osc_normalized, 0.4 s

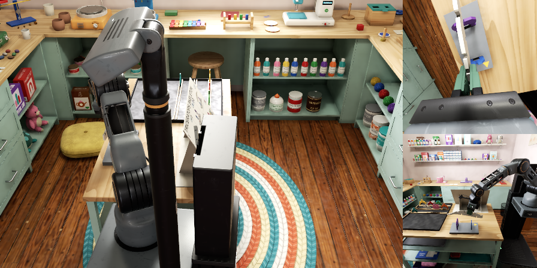R 313 -541 966, -2 -28 -96, -100 4 1, 6. Base. Camera -230 870 1879, 10 -82 -56, -99 -12 -1

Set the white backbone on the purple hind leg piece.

[-0.057, -0.217, -0.131, -0.004, 0.001, 0.204, 0.94, 0.000, 0.000, 0.000]
